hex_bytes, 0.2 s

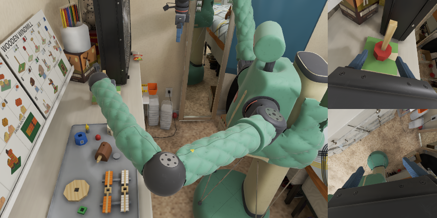R 105 476 1271, 0 100 0, 15 0 99, 110. L -259 653 1000, -11 62 78, 99 -1 14, 80. Base. Camera 1714, 3 61 79, 100 -5 0

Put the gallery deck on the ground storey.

7FD7FC7FE8008008000007707D15BF89E7BC741294800800800
